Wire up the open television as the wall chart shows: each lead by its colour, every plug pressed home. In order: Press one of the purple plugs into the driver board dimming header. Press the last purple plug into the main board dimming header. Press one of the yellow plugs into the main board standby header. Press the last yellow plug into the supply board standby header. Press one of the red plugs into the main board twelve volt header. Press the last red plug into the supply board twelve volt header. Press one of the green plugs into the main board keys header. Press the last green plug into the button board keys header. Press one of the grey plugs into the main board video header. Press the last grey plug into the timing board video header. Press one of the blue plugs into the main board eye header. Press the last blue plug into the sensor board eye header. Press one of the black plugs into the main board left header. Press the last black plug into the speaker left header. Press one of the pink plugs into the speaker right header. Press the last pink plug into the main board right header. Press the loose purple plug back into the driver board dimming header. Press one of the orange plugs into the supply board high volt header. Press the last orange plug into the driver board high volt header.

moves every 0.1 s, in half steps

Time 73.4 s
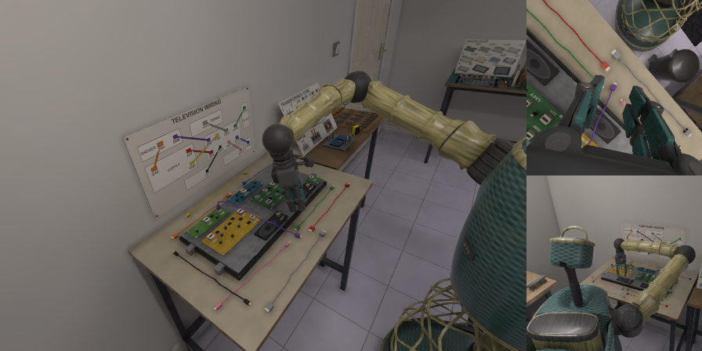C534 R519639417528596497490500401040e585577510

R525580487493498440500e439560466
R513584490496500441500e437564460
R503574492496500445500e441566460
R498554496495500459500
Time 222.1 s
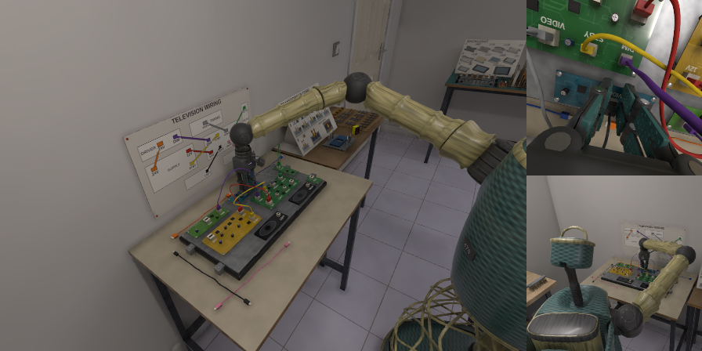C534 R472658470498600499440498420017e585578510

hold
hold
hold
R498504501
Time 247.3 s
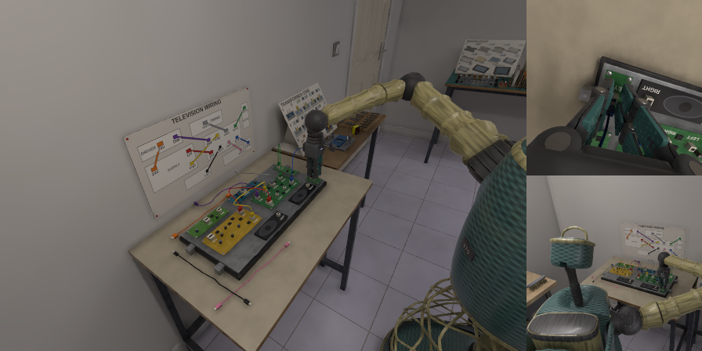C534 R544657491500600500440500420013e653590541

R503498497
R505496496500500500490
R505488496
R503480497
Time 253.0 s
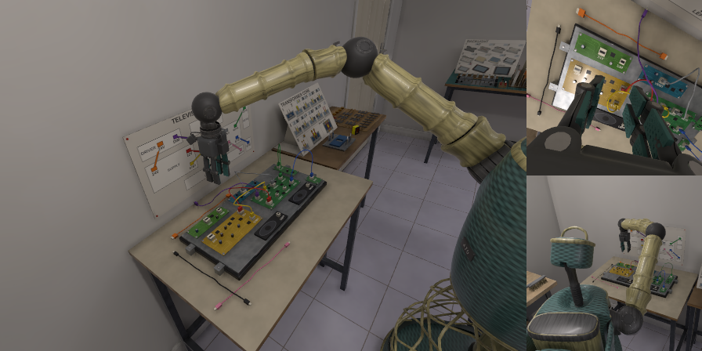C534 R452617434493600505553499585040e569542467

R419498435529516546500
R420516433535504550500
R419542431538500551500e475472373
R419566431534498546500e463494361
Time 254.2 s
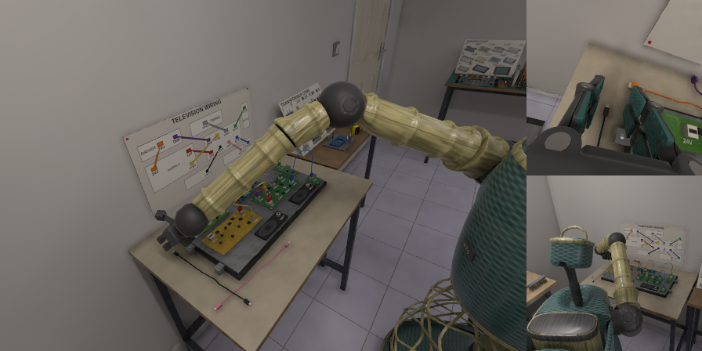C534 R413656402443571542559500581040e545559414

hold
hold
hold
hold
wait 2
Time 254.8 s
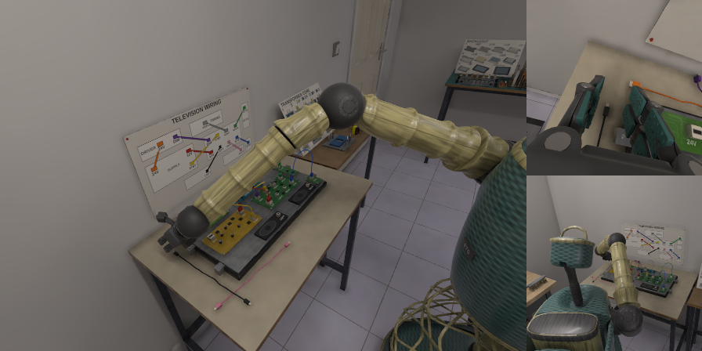C534 R413658402443571541559500581040e545560414

R499500503
hold
hold
hold
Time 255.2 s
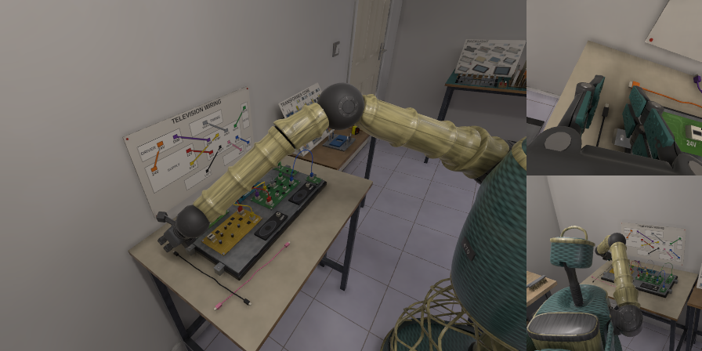C534 R413658403443571541559500581040e545560414

R499514498500498500483
R499530498
R497540499e493522488
R497538497
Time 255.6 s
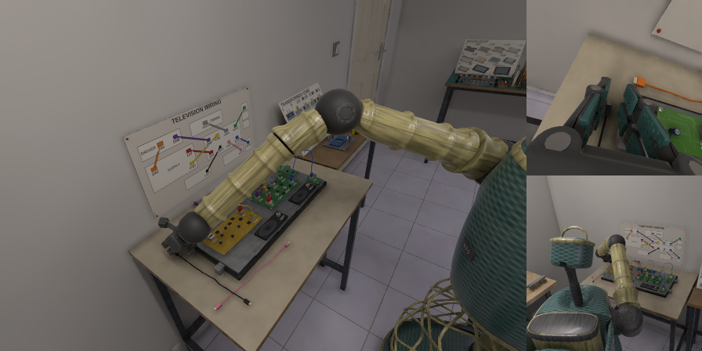C534 R413665403443571541558500581023e544563413

R498528496500498500500
R499520498
R500512500
R502504499
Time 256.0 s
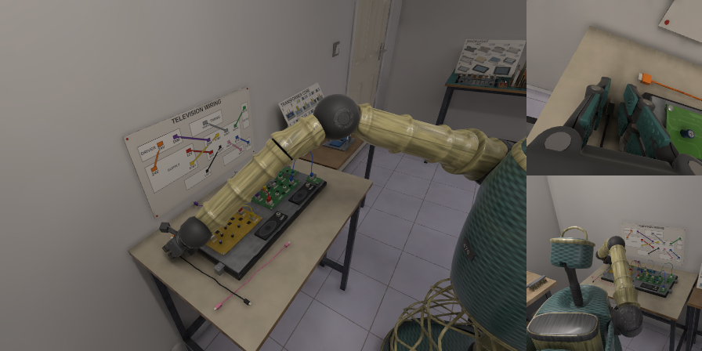C534 R412669402442571540557500582023e543566412

hold
hold
R503500497
R503498497500498500485
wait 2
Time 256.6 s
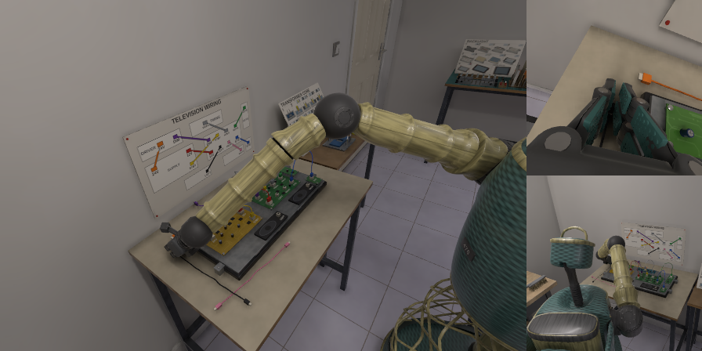C534 R413669402442571540556500583009e543565413

hold
R500498500
R502488499
R505474496499500498495
R515450489494500492495
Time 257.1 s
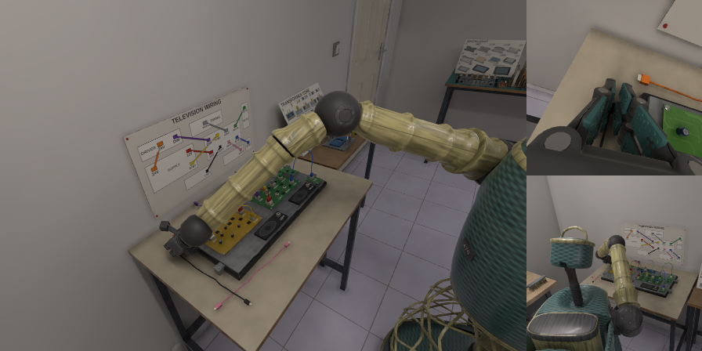C534 R413667402442571540556500583009e543564413

R525428482488502483495
R539406474481502471500
R553398461475500463500
R570392451471500458500
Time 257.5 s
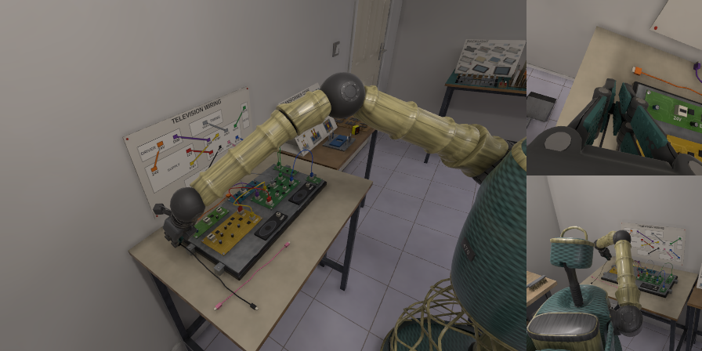C534 R421647396457585530557500582009e548554424

R585394441468500457500
R595394432470500456500
R601396431470502456500e521466523
R604394434475508463500
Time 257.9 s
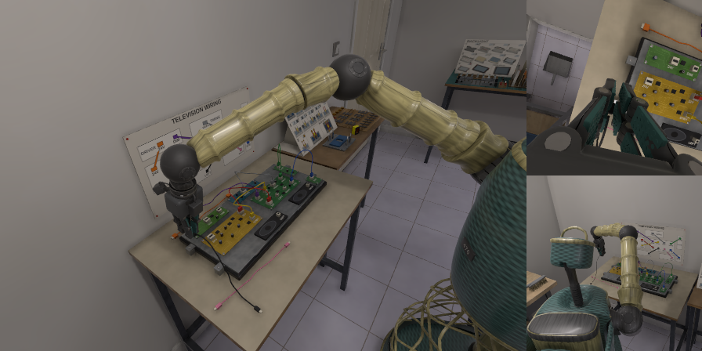C534 R442625382485598510557501582009e554546433

R610392438478512470500
R616390455487516481500
R618392481493520490500
R618408514498520495500
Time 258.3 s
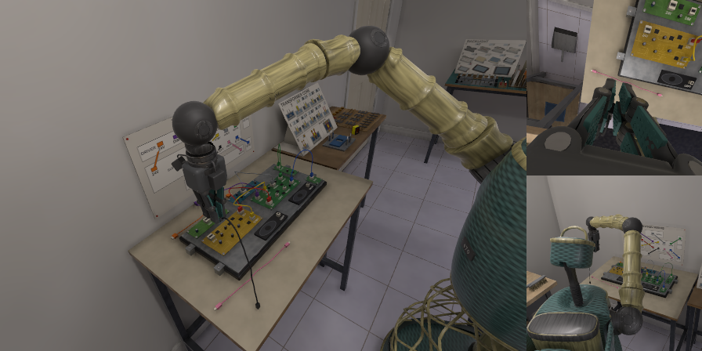C534 R466602373498600500567501575009e566530439

R615428543498522496500
R608454577498522496500
R603476601498522496500
R594490614501522497500e598464592
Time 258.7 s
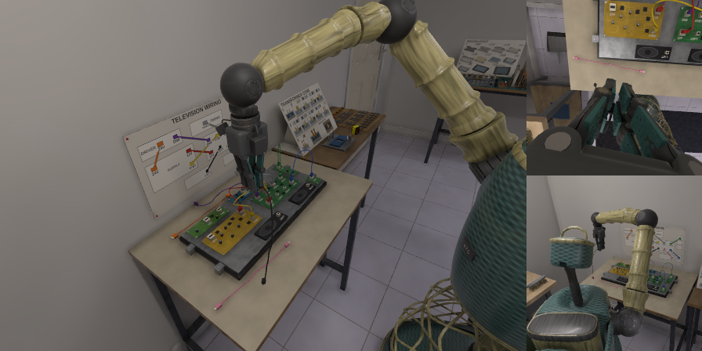C534 R490591387499600499578501563009e588516457

R584496616501522497500e594474583
R576500608501522497500
R570502598501522497500
R560510587501520497500
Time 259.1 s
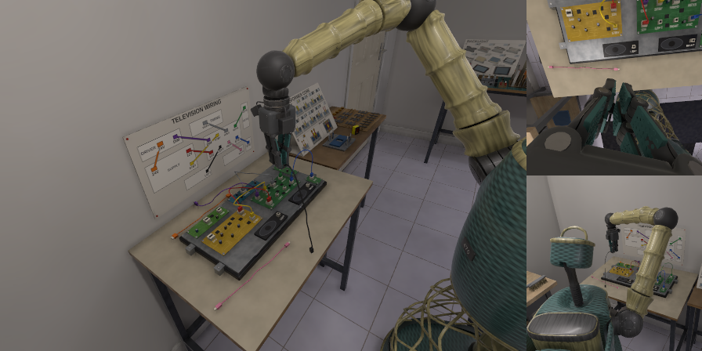C534 R505591408499600499586501551009e607512475

R554522572501518497500
R544548559501514497500
R534570553502510499500
R522580556
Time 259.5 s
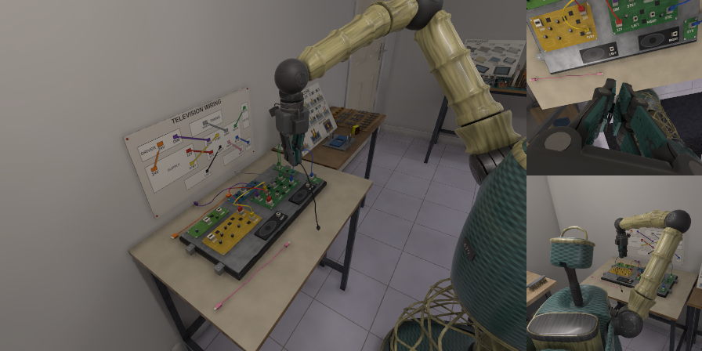C534 R517601425500600499592500540009e617514485

R514576566
R500564590500492500500
R487554610500480500500
R472570611500460500500
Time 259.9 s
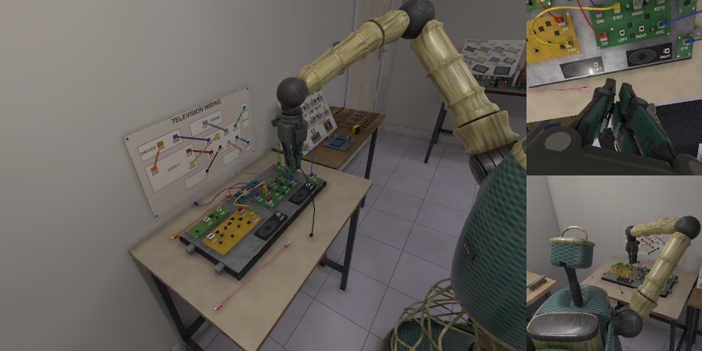C534 R517615444500600499589500546009e619523497

R460592598500442500500
R462612567503440501500
R473618538503452501507
R489604514501472502500
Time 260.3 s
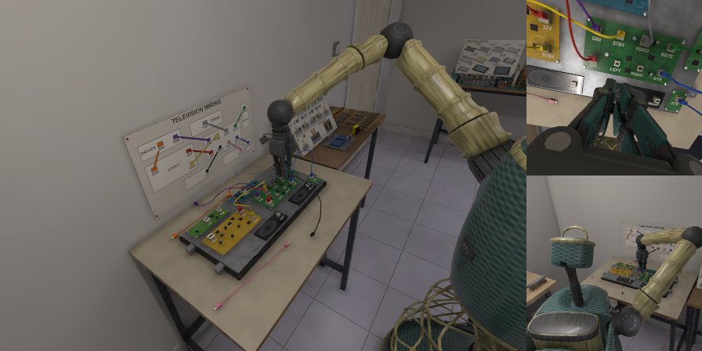C534 R509638460501600500564500577009e611540508

R496582500501490502500
R501556497
R501534497
R501514497
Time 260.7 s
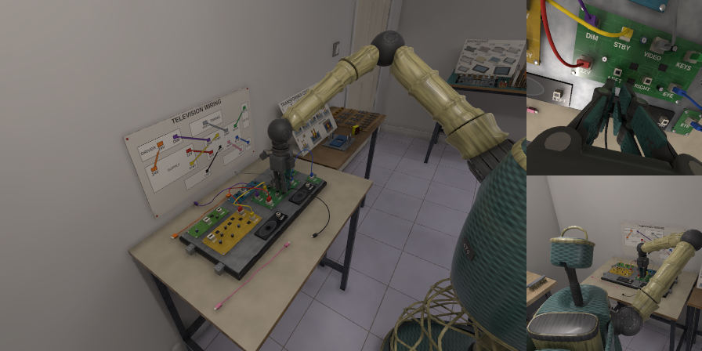C534 R509652461501600500560500580009e607545509

hold
hold
hold
R499500498
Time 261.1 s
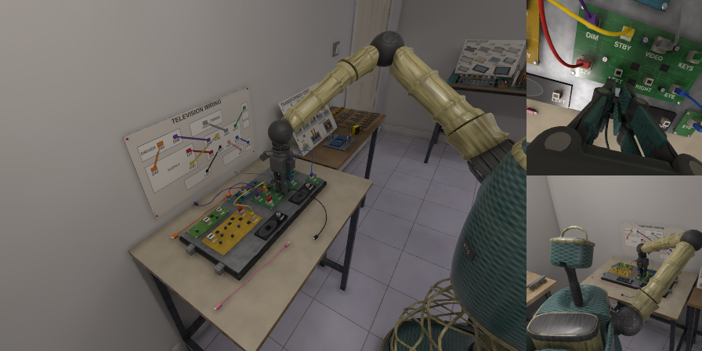C534 R509653461500600500560500580009e607545509

hold
R498500496
hold
hold
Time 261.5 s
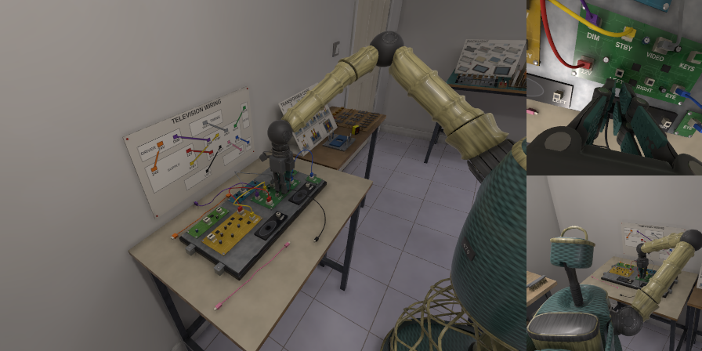C534 R508653460500600500560500580009e606545508

hold
hold
R490510507
R480522513
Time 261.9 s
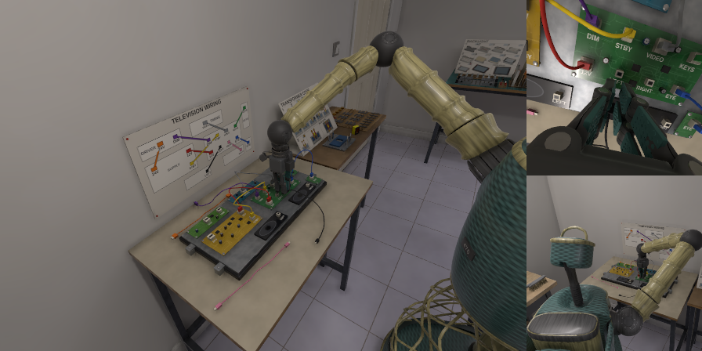C534 R508653461500600500560500580009e605545508

R475528518
R477524517
R485516511
R492508506
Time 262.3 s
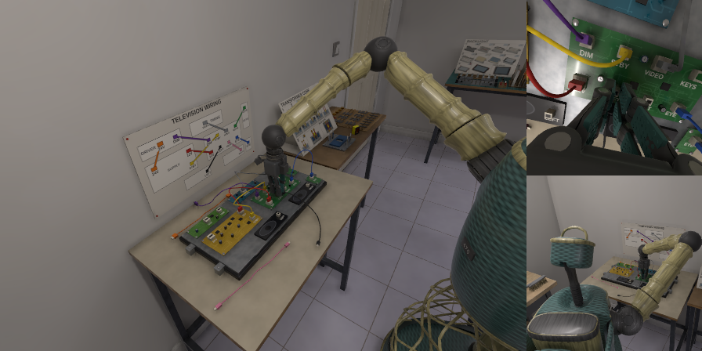C534 R503659464501600500560500580009e601549508

R493500503
R492494506
R492492506
R490492507
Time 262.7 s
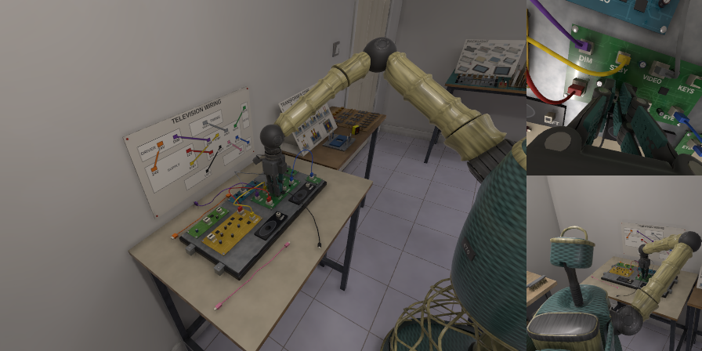C534 R501658465501600500560500580010e601549508

R490494507
R492498506
R495500504
hold
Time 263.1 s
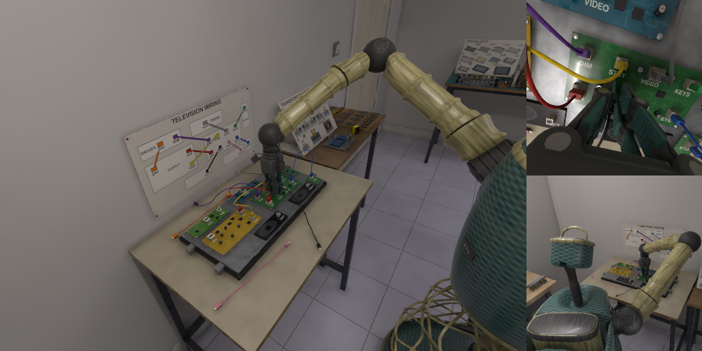C534 R500657466501600499560500580010e600550508

hold
hold
hold
hold
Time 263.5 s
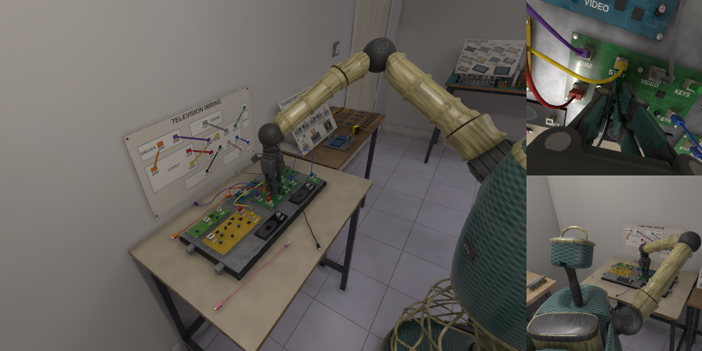C534 R500657466501600499560500580009e600550508

hold
R497500503
R495498504501500502490
R495490504
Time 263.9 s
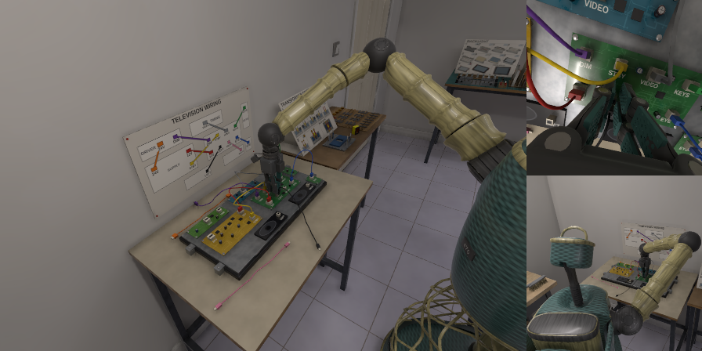C534 R500657466500600499560500580009e600550508

R495482504
R495482504
R493492503
R493500503
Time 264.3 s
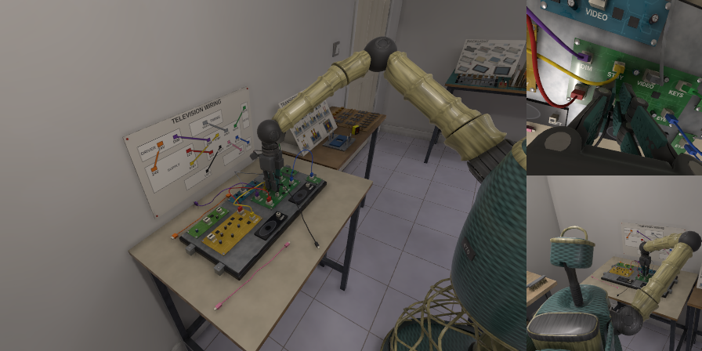C534 R498655467500600500560500580009e601549508

R496504502
R500502500
R500500500
hold
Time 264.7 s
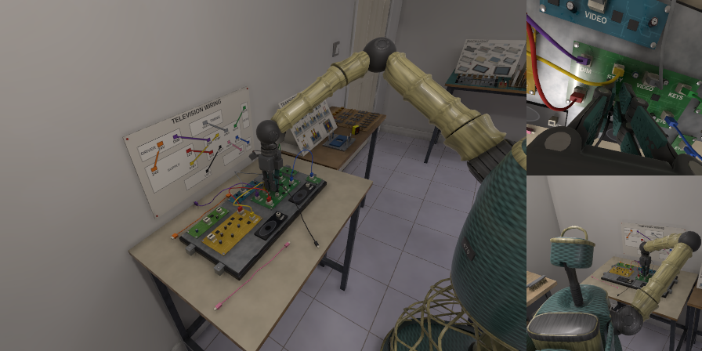C534 R498655468500600500560500580009e600549508

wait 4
R502498499
hold
hold
hold
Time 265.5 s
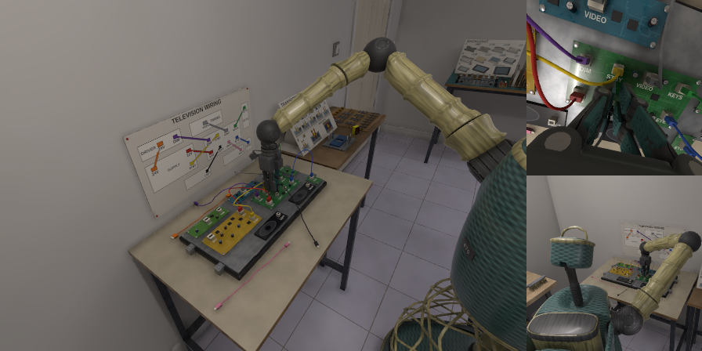C534 R498655468500600500560500580009e601549508

R499506498503500497500
R499514498505498496500
R500520500498498501500
R503520501492500508500
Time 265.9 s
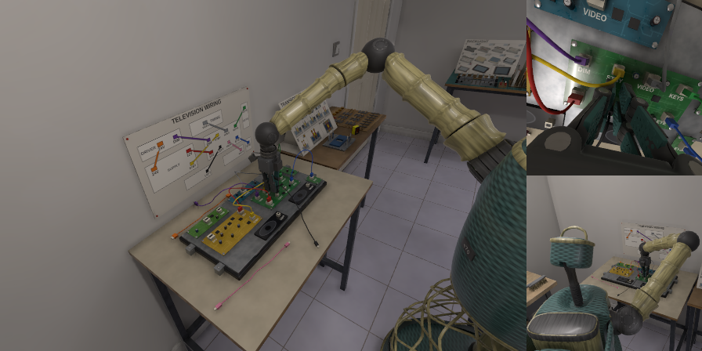C534 R498657468501600501560499580009e599550507

R503520501496502506500
R500520500502500499500
R499514498505500496500
hold
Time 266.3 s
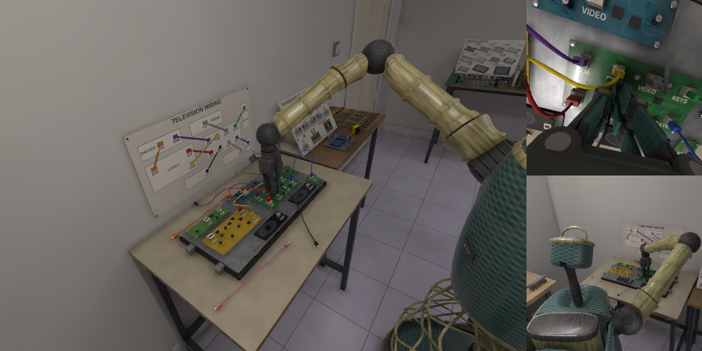C534 R498658468501600499560500580009e599551508

R500512500501500502500
hold
R500510500
R502504499
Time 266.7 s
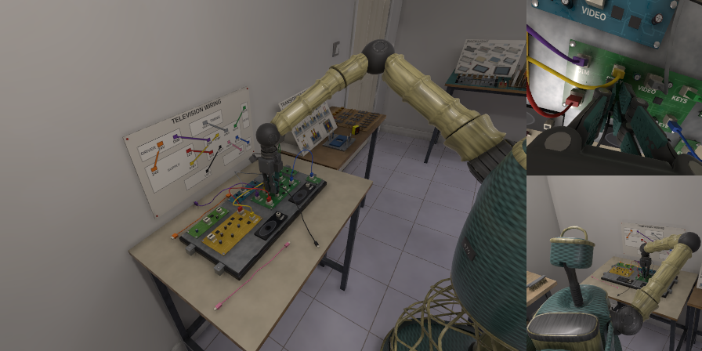C534 R498658468501600499560500580009e599551508

R502498499
R500496500
hold
hold
R499496498500500500510
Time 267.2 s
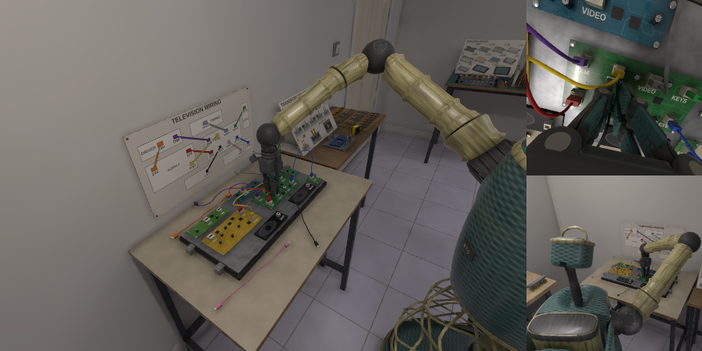C534 R498658468500600500560500580009e600551508

hold
hold
R502500499
R502492499
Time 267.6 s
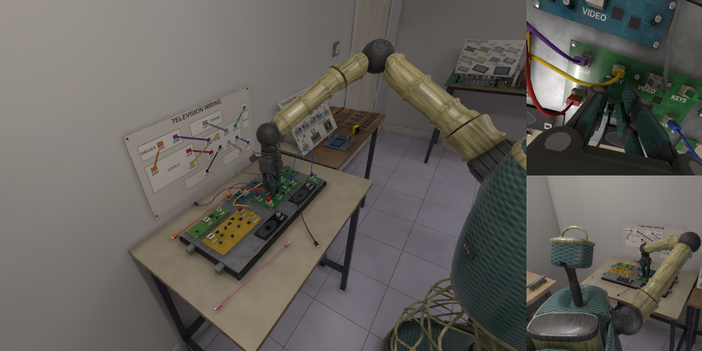C534 R498658468500600500560500580019e600550508

R504476498
R509448496
R516420491
R515396489500498500500
